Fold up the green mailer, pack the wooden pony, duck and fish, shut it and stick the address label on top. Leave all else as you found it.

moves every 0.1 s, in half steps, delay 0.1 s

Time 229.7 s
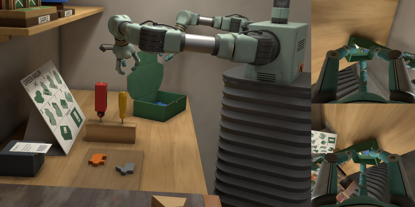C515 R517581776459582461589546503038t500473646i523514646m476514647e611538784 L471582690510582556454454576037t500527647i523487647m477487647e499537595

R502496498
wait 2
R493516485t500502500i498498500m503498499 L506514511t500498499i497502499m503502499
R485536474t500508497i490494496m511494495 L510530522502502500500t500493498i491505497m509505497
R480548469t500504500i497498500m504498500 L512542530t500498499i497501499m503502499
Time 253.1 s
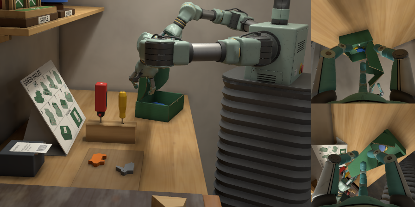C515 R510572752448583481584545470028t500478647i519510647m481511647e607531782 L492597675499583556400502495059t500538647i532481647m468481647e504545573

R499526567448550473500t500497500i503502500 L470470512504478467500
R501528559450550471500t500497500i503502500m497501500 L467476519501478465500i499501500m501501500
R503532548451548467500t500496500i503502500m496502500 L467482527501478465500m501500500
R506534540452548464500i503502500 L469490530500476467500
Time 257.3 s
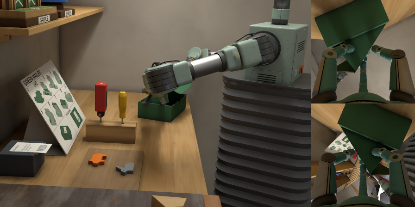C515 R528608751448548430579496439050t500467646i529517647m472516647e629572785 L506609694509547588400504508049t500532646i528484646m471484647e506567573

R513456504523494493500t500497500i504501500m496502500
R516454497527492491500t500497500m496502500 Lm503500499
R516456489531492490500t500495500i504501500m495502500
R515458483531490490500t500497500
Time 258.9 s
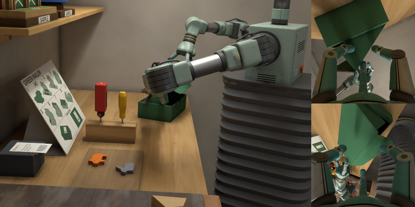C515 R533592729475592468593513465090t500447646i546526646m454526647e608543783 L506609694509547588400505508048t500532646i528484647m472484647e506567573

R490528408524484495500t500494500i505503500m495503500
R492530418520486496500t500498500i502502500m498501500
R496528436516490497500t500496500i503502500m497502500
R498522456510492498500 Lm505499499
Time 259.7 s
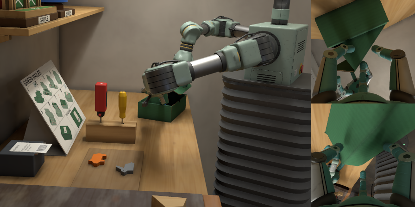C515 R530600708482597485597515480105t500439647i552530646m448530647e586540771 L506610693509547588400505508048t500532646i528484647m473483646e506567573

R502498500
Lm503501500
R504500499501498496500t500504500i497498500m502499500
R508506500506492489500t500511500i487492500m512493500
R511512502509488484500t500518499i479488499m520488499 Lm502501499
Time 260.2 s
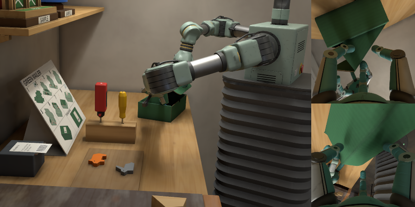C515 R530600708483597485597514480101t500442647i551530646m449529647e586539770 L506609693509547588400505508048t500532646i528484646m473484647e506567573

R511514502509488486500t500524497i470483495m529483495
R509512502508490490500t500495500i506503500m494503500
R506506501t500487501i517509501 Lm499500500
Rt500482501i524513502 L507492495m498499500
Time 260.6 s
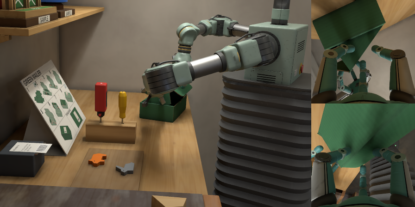C515 R532602708492599489599507487068t500454646i534521646m465520646e583538768 L506610693509547588400505508046t500532646i528484646m475485646e507567573

Rt500494500i516508500 L509480484m498499501e500482490
Rt500500499i510505499 L493466485493502505500t500502500i502499500m496499500
Rt500502500i506502499m499501500 L460454504479504516500m497499500
Ri502500499 L434454537465506527500t500504500i503498500m496498500
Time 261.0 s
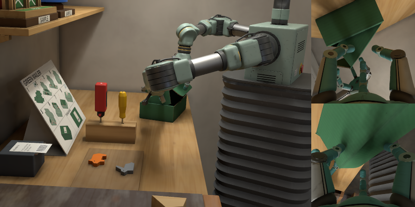C515 R532603708493599490599506488099t500444646i554532646m453527647e582538767 L505607691509549587400503508050t500533646i529484647m472484646e507564571

Ri499498500 L422468570454508535500
Rt500501500i497497500 L429488595447510541500t500504500i503498500m496498500
Ri495497501 L444506611443510544500i503498500
Ri494496501e498502498 L464518617443510544500t500503500i503498500m497498500e489422708
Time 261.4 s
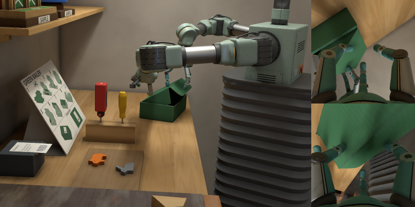C515 R532603708493599490599506488098t500445647i554531646m453527647e582538767 L492603702501571570402486515058t500537646i532482647m468482646e500552588

Ri494496501 L480526618443508544500e511428716
Rt500504500i491495501m508496500 L495530611445508543500t500502500i502499500m498499500
Rt500513499i481489499m519489497 L505530601449508540500i502499500
Rt500520498i475485496m525486495 L510528584456508535500t500502500i502499500m498499500
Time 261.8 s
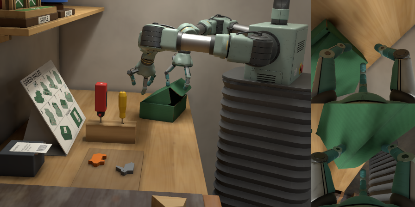C515 R532603709492599490599506488088t500447646i547527647m457525647e582537767 L488609721484588544409470528064t500540646i534480647m466480646e500540622

Rt500511499i487492498m513493497 L510520561465506527500
Rt500511499i492495499m508495499 L509512537477504519500
Rt500507500i499499501m501499502 L507504517488502511500
hold
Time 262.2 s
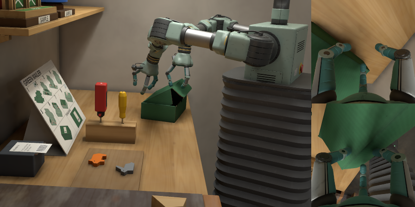C515 R532603709492599490599507488051t500462646i528518645m475514644e582537767 L489613731472592527415463538067t500541646i536480647m464479646e509536647

Rt500505500m500500501
hold
Rt500503500i501499501m499500501
Rt500501500i502500501m498501501 L504498497500498500500
L508498486500492500500
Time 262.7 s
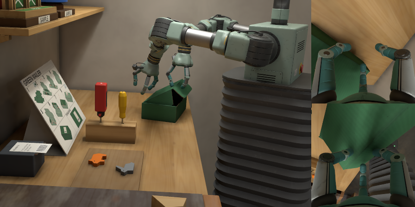C515 R532603709492599490599506488049t500465646i528518646m475514645e583537767 L489613732471592526416462539067t500541646i536480647m464479646e510536649

Ri503500500 L513500475500484500500
Rm499501500 L512512475500484500500
Rt500501500 L509528484
Rt500495501i506503501m494504501 L505538493
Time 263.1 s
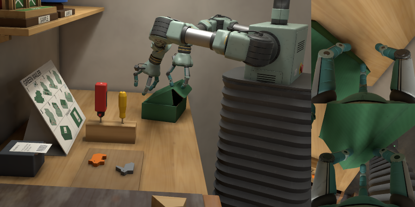C515 R532603709492599490599506488051t500465646i530518646m474515646e583537767 L491614729469592524413462533067t500541646i536480647m464479646e510535648

R504498499500498500500t500483502i515508502m483510502 L504538497
R506498499502494502500t500475501i522512501m475514501 L502530498
R508498498502492502500t500479499i520510499m479512499 L502522498
R510498498502490502500i515508498
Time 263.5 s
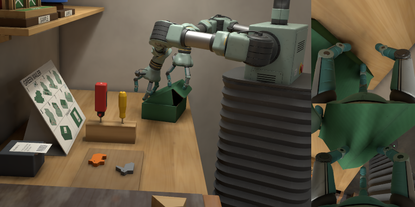C515 R532603709492599490599506489083t500449648i543526648m459524648e583537767 L491620728469592524413462532067t500541646i536480647m464480646e510539649

R510498498502488502500i510505498 Li500498500
R510498498502486502500i507503499m498501500 L506506497m501497501
R512498498502486502500 Li500497500m501496501
R512498498502486502500i502500500
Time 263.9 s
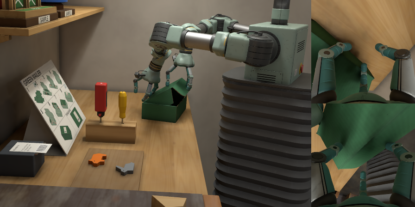C515 R534603709492599491600508496111t500438647i558534646m446531646e583537767 L490621728469592524413462532066t500541646i536481646m464482646e510540649

R512498500503486504500i500499500 Li500496500m501495500
R512498500503486504500i498498501 Lm501494500
R512498500502486502500i497498501 Li499496500
R508498498502490502500i497497501 Li499496500m501494500
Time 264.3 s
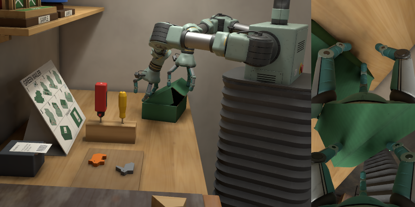C515 R535603709491599492600509504112t500438647i558534646m446531647e584536768 L490621729469592524413463532066t500541646i536481646m464482646e510540649

Rt500503500i495496501m504497500 Li499496500m501493501
Rt500506500i491494501m508495500
Rt500506501 Li499496500
Rt500506500i493495500m506497500 Lm501493500
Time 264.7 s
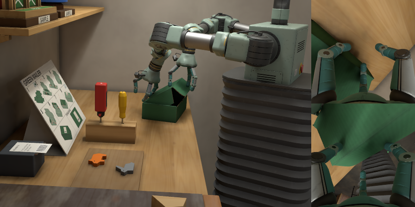C515 R536603709491599492599509508104t500439646i553531647m450529647e584535768 L490621729469592524413463531067t500541646i536479646m464480647e510540649

Rt500506500i494496500m505497500 Lm500494500
R504502499498496502500m503498500 Lm500494500
R508508500496490511500t500505500m502499500
R511512502491484518500t500505500 Li500499500
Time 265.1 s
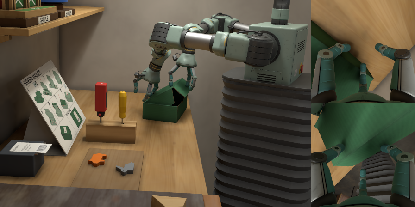C515 R536603709491599492599510509091t500443647i546528647m456525647e584535768 L490621728469592524413463531067t500541646i535478646m464479647e510540649

R507512505490480524500t500504500i500498500 Li500500501
R500510508490478524500m500501500
R496508509494476522500t500502500i502499500m499501500
R492506510496476519500 Li500501500
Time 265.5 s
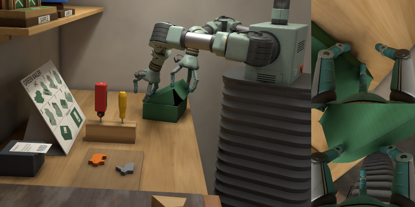C515 R537605709480597486596522518089t500445646i544528647m457525647e590540773 L490621729469592524413463531067t500541646i536478647m465479647e510540649

R493504507497476517500t500501500
R497510507499478515500m499500500
R505520503498482511500
R512530500498488509500t500502500i502497500m501499500 Lm499494500
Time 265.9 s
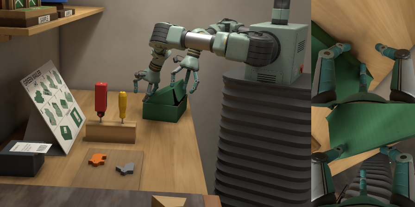C515 R536606711473594481590532530088t500447646i543529647m456526647e595542777 L491621729469592524413463531067t500541646i536479647m465480647e510540649

R516532497497492505500
R515530495i503498500
R515526495502498500500
R511522494507498497500
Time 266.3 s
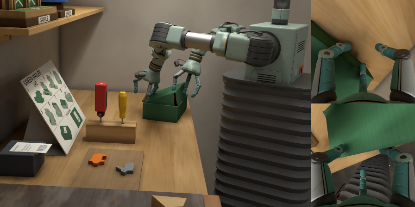C515 R537611711470593478587536534087t500446646i542528647m457525647e598547778 L491621729469592524413463531066t500541646i536479647m465480646e510540649

R511518494511496494500 Lm498494501
R511514492509502492500
R512512489502514489500
R514514487496522491500
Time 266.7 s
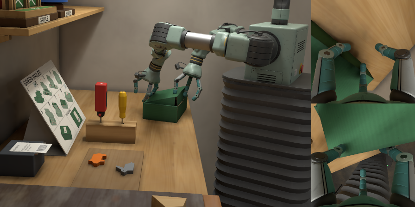C515 R539615710473594482587532536088t500446646i544527647m457525647e596548777 L491621729469592524413463531067t500541646i536479647m464479647e510540649

R514522489t500494500i506503500m492504500e495516497
R513530493t500489500i509505500m489506500
R509534496t500489500
R506532497502498500500t500492500
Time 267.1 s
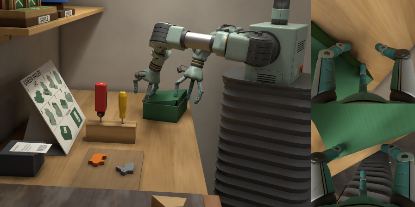C515 R541618709475595482592530527099t500441646i549529647m451528647e595550776 L491622729469592524413463531067t500541646i536479647m464479647e510540649

R504528497502496500500
R502522498
R500516498t500500499
R500512498t500501500
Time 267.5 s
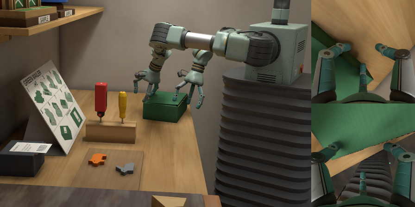C515 R542623709474595482591530528111t500434646i553531647m446531647e595553776 L491622729469592524413463531067t500541646i536479647m464479647e510540649

Rt500502500
R502494498
R502474498t500503501
R502448498 Lm500496499
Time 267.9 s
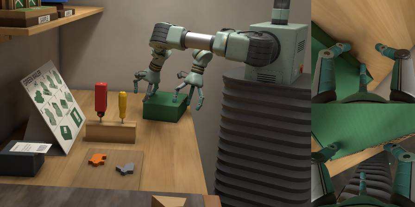C515 R542625709474595482591530529110t500435646i553531647m446531647e595554776 L491622729469592524413463531067t500541646i536479647m464479647e510541649

R502422498
R502420498t500501500
R502444498 Lm500496500
hold
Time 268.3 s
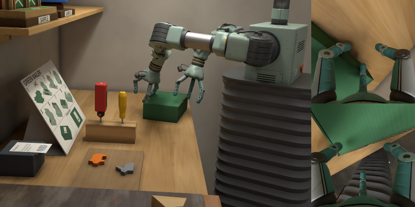C515 R542614709475595482591530529108t500437647i553531647m446531647e595547777 L491622729469592524413463531067t500541646i536479647m464479646e510541649

Lm500496501
hold
hold
hold
hold
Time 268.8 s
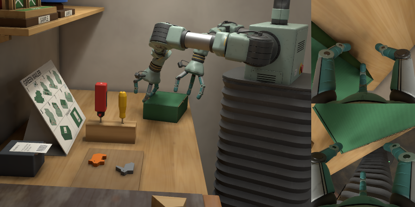C515 R542611709475595482591529529108t500438647i553531647m446531647e595545777 L491622729469592524413463531067t500541646i536479647m464479647e510541649

R501496496
Lm500497500
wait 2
L494480499
L486460501m500497501
L480432504500500502500m500499500
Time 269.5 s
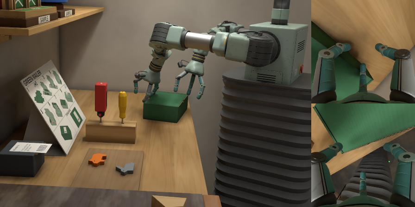C515 R542611709475595482591529529108t500438647i553531647m446531647e595545777 L491621728469592524413463531068t500541646i536479647m464478647e510540649

L481418496t500498500i499501499m502503500
R500494510 L474416462499504504500t500496500i494504499m505506499
R500490522 L465420423498508509500t500497500i498502500m502503500
R501488535 L462424389494512511500t500496499i494504499m505504499
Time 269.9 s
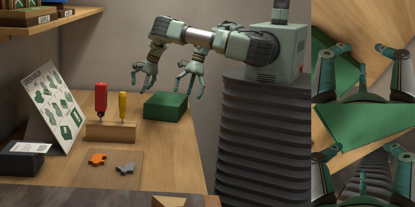C515 R542611709475595482591529529108t500438647i553531647m446531647e595545777 L487610728468592524413462532064t500540646i534480646m466479647e509533646

R501486536 L466428368492512514500t500492499i491506498m509506498
R500486541 L474430356491514514500t500500501i501500500m500501500e481430379
R500484541 L482434353489514516500t500501501i502499501m499500501e490430376
R500486543 L486436352489514516500i504497501m496498501e500434374
